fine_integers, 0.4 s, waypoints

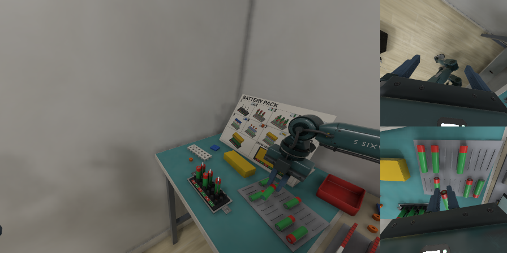R 519 -160 81, -1 13 -99, -62 -78 -10, 17. L 141 469 140, 0 0 -100, 87 -50 0, 110. Base. Head 14 25. Camera 119 22 446, 88 22 -42, 24 -97 0
51937,-15986,8071,-28571,9858,722,1691,14089,46867,14039,-27185,-15694,43,11000,0,0,0,2445,4329

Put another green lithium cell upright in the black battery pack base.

51979,-13951,9944,-28740,3018,-925,892,14082,46864,14047,-27185,-15694,38,11000,11,10,0,2445,4328
